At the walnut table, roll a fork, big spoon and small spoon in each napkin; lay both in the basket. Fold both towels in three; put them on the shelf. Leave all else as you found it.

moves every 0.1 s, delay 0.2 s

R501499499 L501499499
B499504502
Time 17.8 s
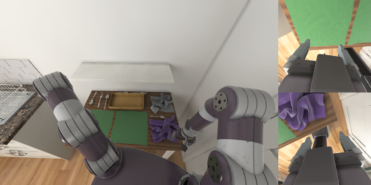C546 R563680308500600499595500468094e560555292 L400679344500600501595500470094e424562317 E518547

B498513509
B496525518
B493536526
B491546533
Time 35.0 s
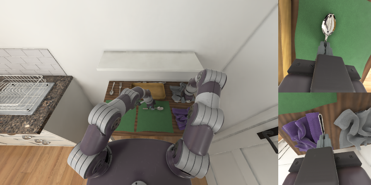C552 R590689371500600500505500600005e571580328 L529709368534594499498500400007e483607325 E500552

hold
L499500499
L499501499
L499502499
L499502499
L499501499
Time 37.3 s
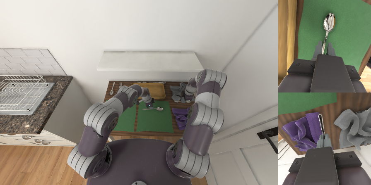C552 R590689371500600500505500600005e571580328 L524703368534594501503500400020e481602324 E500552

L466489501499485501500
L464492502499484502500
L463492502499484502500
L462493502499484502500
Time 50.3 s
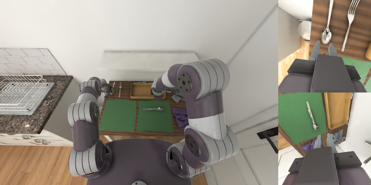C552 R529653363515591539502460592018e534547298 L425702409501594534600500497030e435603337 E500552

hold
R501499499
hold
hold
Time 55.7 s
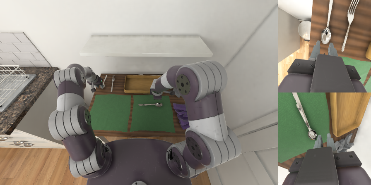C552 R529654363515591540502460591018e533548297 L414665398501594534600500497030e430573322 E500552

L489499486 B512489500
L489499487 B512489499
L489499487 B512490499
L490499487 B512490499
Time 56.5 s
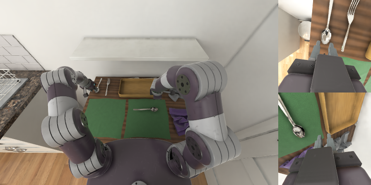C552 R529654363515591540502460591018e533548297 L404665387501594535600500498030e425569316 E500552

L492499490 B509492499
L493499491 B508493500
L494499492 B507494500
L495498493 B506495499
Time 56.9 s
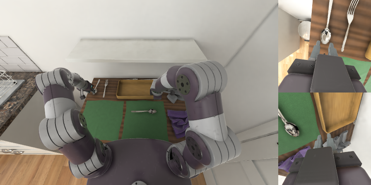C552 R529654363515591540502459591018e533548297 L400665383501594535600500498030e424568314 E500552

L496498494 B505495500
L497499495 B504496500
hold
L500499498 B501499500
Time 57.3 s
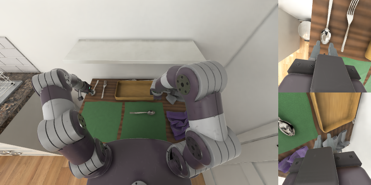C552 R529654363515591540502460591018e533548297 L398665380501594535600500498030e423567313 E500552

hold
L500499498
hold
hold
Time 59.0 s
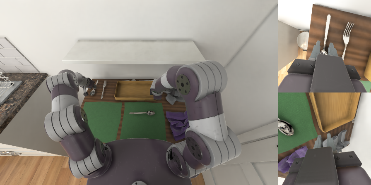C552 R529654363515590540502459591018e533548298 L397670400500589546600500499030e421579322 E500552

hold
hold
hold
hold
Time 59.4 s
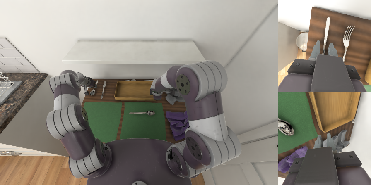C552 R529654363515591540502459591018e533548298 L397671402500589546600500499030e421581324 E500552

hold
L501498499
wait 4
L501500499501500500500
L501501499
L501502499
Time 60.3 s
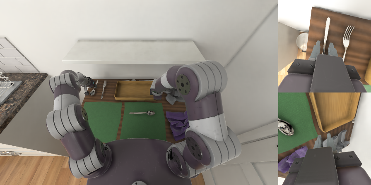C552 R529654363515591540502459591018e533548298 L398671402500588547600500499030e421580323 E500552

L501503499
L501503500
L500503500
L500502499
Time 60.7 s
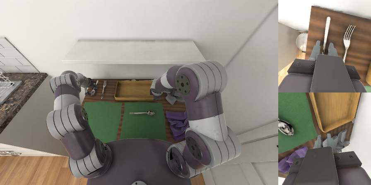C552 R529654363515591540502459591018e533548298 L398672402501588547600500499030e421581324 E500552

L501502498
L501501499
hold
L501500499
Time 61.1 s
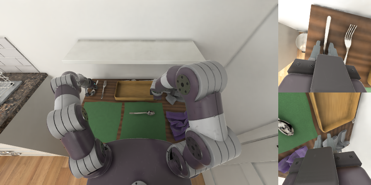C552 R529654363515591540502459591018e533548298 L398674402501588547600500499030e421582324 E500552

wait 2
L501499499500500500495
hold
L501499499500500500495
hold
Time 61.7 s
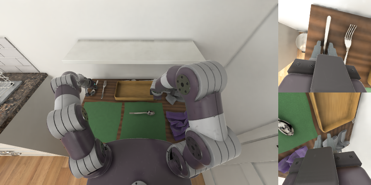C552 R529654363515591540502459591018e533548298 L398674402500588547600500499025e421582324 E500552

L500499499500500500495
hold
L501499500501500500495
hold
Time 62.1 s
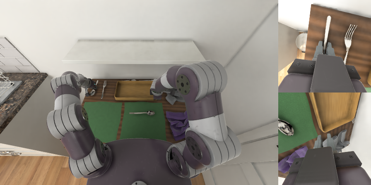C552 R529654363515591540502459591018e533548298 L397674402500588547600500499016e421582324 E500552

L501499499500500501497
hold
L501499499500500500497
hold
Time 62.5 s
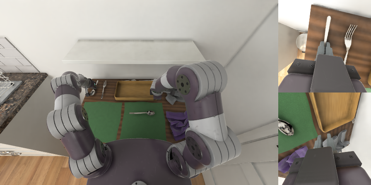C552 R529654363515591540502459591018e533548298 L398674402500588547600501499007e421582324 E500552

L500498499
L500495495500499500500
L501491490500498500500
L502485482500497500505
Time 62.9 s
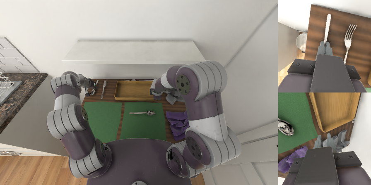C552 R529654363515591540502460591018e533548298 L398674402500588547600500499006e421582324 E500552

L503481475500495500500
L504481467499493499500
L505483462499491499500
L505486460499490500500
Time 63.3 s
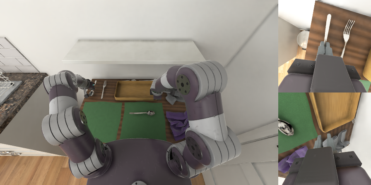C552 R529654363515591540502460591018e533548298 L398667394497588548600500506006e423575318 E500552

L505488459499488500500
L506490463500487500500
L508493468500486500500
L508496476499487500500
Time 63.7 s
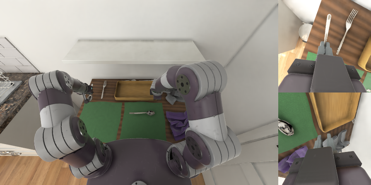C552 R529654363515591540502460591018e533548298 L400662377490588546597500522006e427564307 E500552

L507497484499488500500
L507498487500488500500
L508499487500487500500
L510499485500486500500
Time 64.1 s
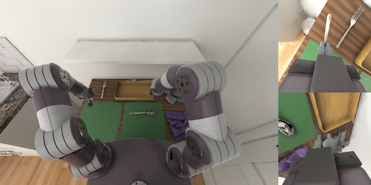C552 R529654363515591540502459591018e533548298 L403660368481588543591500540006e431555305 E500552

L510499483499484500500
L511498483500483500500
L511499483500483501500
L511499484500483501500
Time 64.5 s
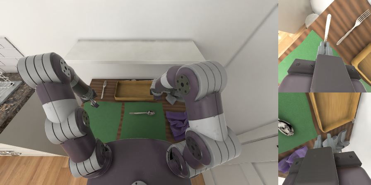C552 R529654363515590540502459591018e533548298 L407660361472588538580499560006e433549308 E500552

L512500484500482500500
L512500483500482500500
L511500483500483500500
L511499483500483500500
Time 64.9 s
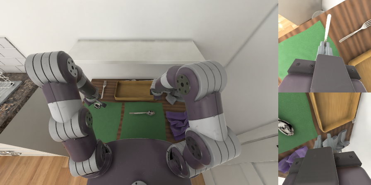C552 R529654363515591540502459591018e533548298 L412660354463588529561500579006e439547308 E500552

L512500484499482500500
L513502486499482500500
L513503489500483500500
L512504490500483500500
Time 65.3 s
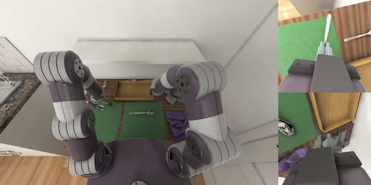C552 R529654363515591540502459591018e533548298 L417661348456588518538500593006e444547308 E500552

L512506491500484500500
L512507493500485500500
L509509495500488500500
L507511496500491500500
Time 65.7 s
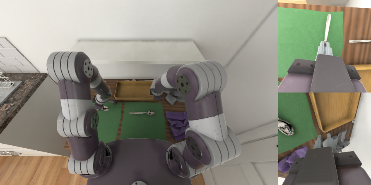C552 R529654363515591540502459591018e533548298 L422663344453588506513500599006e449549311 E500552

L504511497501494500500
L502511498501497499500
L502509498500499499500
L501506499
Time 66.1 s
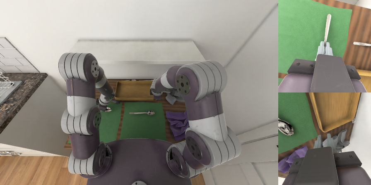C552 R529654363515591540502459591018e533548298 L425668342453588501501500600006e451553316 E500552

L500503499
L500501499
hold
hold
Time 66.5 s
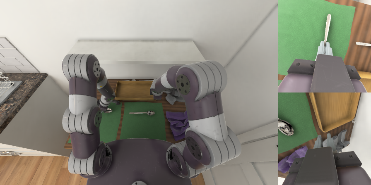C552 R529654363515591540502459591018e533548298 L425671342453588500500500600006e451555319 E500552

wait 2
L500500499
L500502499
L501502499
L501502499
L500502499
L500501499
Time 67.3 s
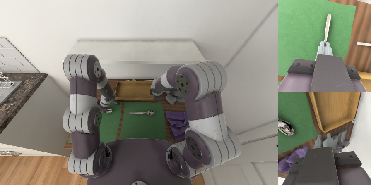C552 R529654363515591540502459591018e533548298 L425672342453588500500500600006e452556319 E500552

hold
L501500499
hold
hold
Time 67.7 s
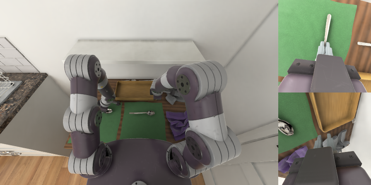C552 R529654363515591540502459591018e533548298 L425673342453588500500500600006e452556320 E500552

L500499499500500500516
hold
hold
hold
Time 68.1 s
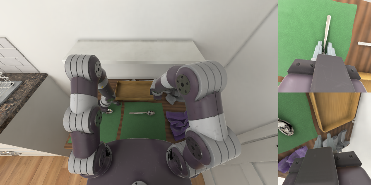C552 R529654363515591540502459591018e533548298 L425673342453588500500500600022e452556320 E500552

hold
hold
L500494499500501501500
L500488499
L500481500500502500500
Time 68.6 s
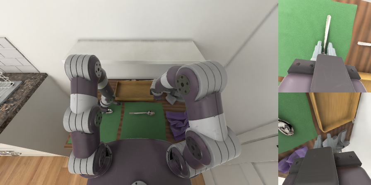C552 R529654363515591540502459591018e533548298 L425673342453588500500500600022e452556320 E500552

L499477501500504500500
L497478502500507500500
L497483503500510500500
L497489506500513501500
